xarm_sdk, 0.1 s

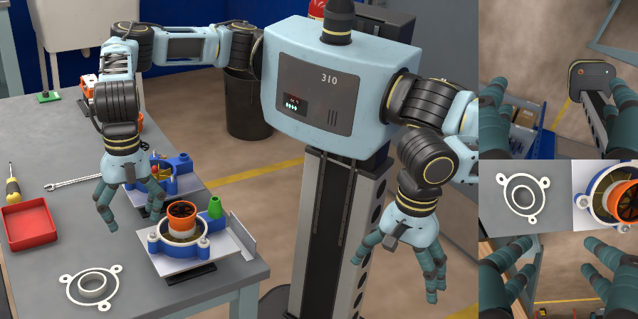R 557 -102 1046, 5 11 -99, -87 49 1, 58, tips 19 -37 131, 19 37 131, -19 36 131, -19 -37 131. L 372 334 1045, 0 0 -100, 0 -100 0, 112, tips 19 66 131, 19 -66 131, -19 -66 131, -19 66 131. Base. Camera 1067 526 1682, -67 -51 -54, -62 78 3
right.set_servo_cartesian([556.7, -102.2, 1046.4, 179.5, 6.9, -119.5])
right.set_gripper_position(439)
right.move_thumb(18.9, -36.9, 131.0)
right.move_index(18.6, 37.0, 131.0)
right.move_middle(-18.6, 36.4, 130.9)
right.move_ring(-18.6, -36.7, 130.9)
left.set_servo_cartesian([372.1, 334.1, 1045.2, 179.9, 0.1, 0.1])
left.set_gripper_position(850)
left.move_thumb(18.6, 66.1, 131.0)
left.move_index(18.6, -66.1, 131.0)
left.move_middle(-18.6, -66.1, 131.0)
left.move_ring(-18.6, 66.1, 131.0)
base.move(0.0, 0.0, 0.0)

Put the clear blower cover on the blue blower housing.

right.set_servo_cartesian([587.8, -148.9, 1034.7, 179.7, 2.2, -119.5])
right.set_gripper_position(443)
right.move_thumb(18.9, -37.1, 131.0)
right.move_index(18.6, 38.0, 130.8)
right.move_middle(-18.6, 36.6, 130.4)
right.move_ring(-18.6, -36.8, 130.4)
left.set_servo_cartesian([371.8, 333.8, 1045.4, 180.0, 0.1, 0.1])
base.move(0.0, -0.1, 0.0)
